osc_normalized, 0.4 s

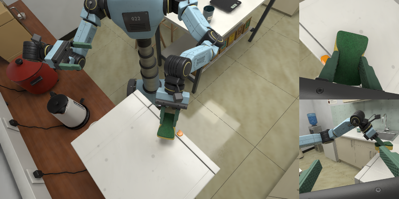R 463 -153 510, 8 99 -7, 99 -7 14, 110. L 678 174 379, 65 -15 -74, -18 -98 4, 38. Camera 880 179 969, -44 -12 -89, -6 99 -11

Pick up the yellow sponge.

[0.000, 0.000, 0.000, 0.000, 0.000, 0.000, -1.00, 0.002, 0.199, 0.011, -0.035, -0.006, 0.399, 0.35]
